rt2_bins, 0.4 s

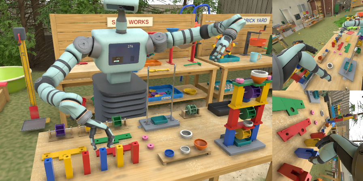R 593 -250 93, 45 -2 -89, 5 100 0, 40, tips 13 13 105, 18 64 105, 4 66 106. L 476 333 381, -27 -42 -87, -84 54 0, 81, tips 13 10 103, 18 -89 104, 3 -90 105. Base. Camera 1275 -373 594, -87 34 -37, 36 93 1

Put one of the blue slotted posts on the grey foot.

0 141 128 104 128 128 129 160 128 132 128 128 126 128 128 126 127 128 128 128 128 128 128 0 128 128 128 128 128 128 128 128 128 128 128 128
